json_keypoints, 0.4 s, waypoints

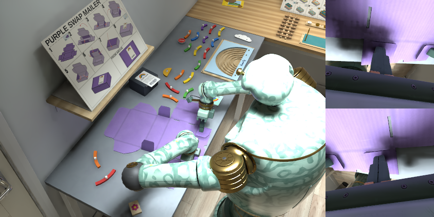R 375 -116 20, -14 32 -94, 32 -88 -34, 0. L 318 40 20, 6 -34 -94, 31 -89 34, 0. Base. Camera -126 763 1272, 43 -51 -74, -77 -64 -1
{"right": {"points": [391.0, -154.2, 132.6, 371.4, -107.5, 23.4, 377.7, -125.2, 16.5]}, "left": {"points": [310.1, 80.3, 133.1, 320.8, 30.7, 23.9, 314.5, 48.5, 17.1]}, "base": [0.0, 0.0, 0.000]}

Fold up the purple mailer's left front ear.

{"right": {"points": [407.7, -186.1, 160.2, 384.6, -140.9, 50.1, 396.2, -172.5, 40.3]}, "left": {"points": [299.2, 109.5, 161.7, 308.5, 67.0, 49.5, 302.1, 85.1, 43.9]}, "base": [0.0, 0.1, 0.000]}
